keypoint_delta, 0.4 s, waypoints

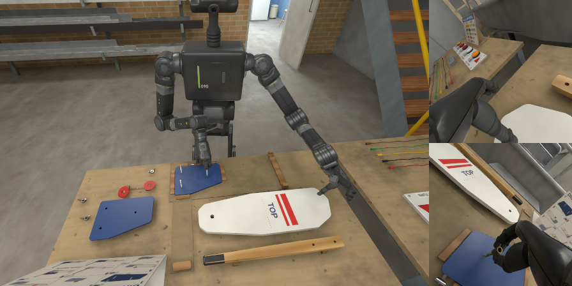R -39 761 619, 0 100 0, 21 0 -98, 8, tips 15 35 124, 24 58 125, 7 57 125, -10 43 56, -22 42 51. L 519 751 436, -4 99 -14, -97 0 24, 96, tips 15 12 123, 21 -106 124, 4 -106 125, -13 -107 122, -28 -104 102. Base. Camera 863, 0 70 71, 100 0 0

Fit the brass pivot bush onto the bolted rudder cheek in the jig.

R500511500501499492497499508t501510497i499494498m500496498r500500500l500500500 L499499500500501500500501500t500500500i500500500m500500500r500500500 B500500500
